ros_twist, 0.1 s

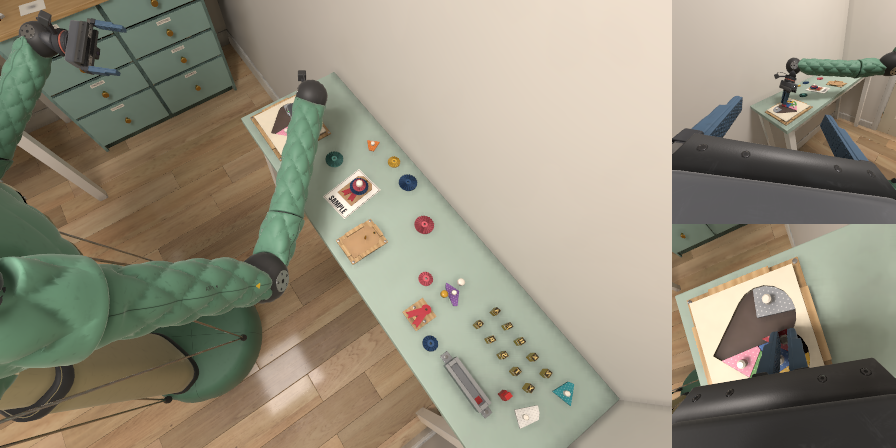R 832 -35 34, 21 44 -87, 89 -45 -1, 12. L 570 371 267, 49 -87 -7, -83 -43 -37, 110. Base. Camera 288 -581 936, 30 23 -92, 59 -81 -1

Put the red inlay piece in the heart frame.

right_twist: {linear: {x: 0.010, y: -0.022, z: -0.003}, angular: {x: 0.00, y: 0.00, z: 0.00}}
right_gripper: {position: 0.006}
left_twist: {linear: {x: 0.000, y: 0.000, z: 0.000}, angular: {x: 0.00, y: 0.00, z: 0.00}}
left_gripper: {position: 0.110}
cmd_vel: {linear: {x: 0.000, y: 0.000}, angular: {z: 0.00}}
